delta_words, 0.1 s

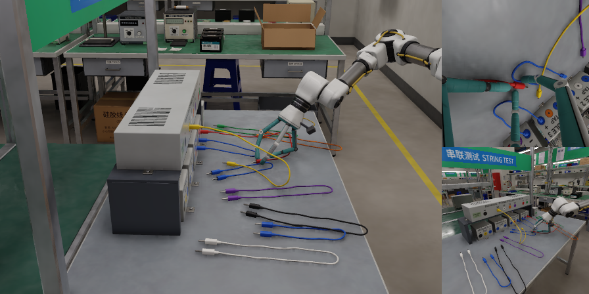R 138 673 1445, -54 82 -20, -76 -58 -30, 24, tips 0 -16 168, 17 10 199, -17 10 199. Base. Camera 1460, 0 40 92, 100 0 0

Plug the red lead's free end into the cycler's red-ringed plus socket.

R right 0 close 11t500500500i488493496m512493496 B500500500
